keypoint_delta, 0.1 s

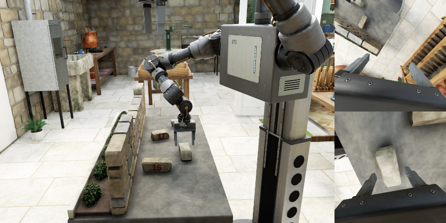R 71 624 1329, 0 100 0, -100 0 -7, 79. L -39 31 835, 0 100 0, 35 0 -94, 110. Base. Camera 702, -1 32 95, 100 3 0

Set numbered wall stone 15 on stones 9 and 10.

R502523501500500498500500498 L500500500 B500500500
